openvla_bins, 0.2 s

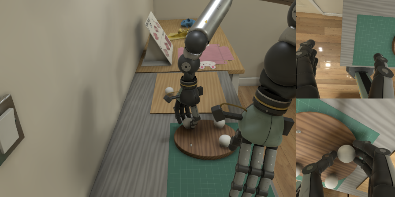R 153 87 1058, 6 89 45, -42 -39 82, 39, tips 0 -28 145, 23 25 146, 0 29 147, -23 25 147. L 187 141 569, -19 86 48, 11 -47 88, 126, tips 0 76 145, 23 -74 147, 0 -74 147, -23 -74 147. Base. Camera 617, -7 -89 -45

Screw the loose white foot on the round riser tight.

127 128 128 130 156 143 46 128 133 126 128 126 128 128 121 127 128 127 127 128 128 128 128 128 128 255 128 128 128 128 128 128 128 128 128 128 128 128 128 128 128
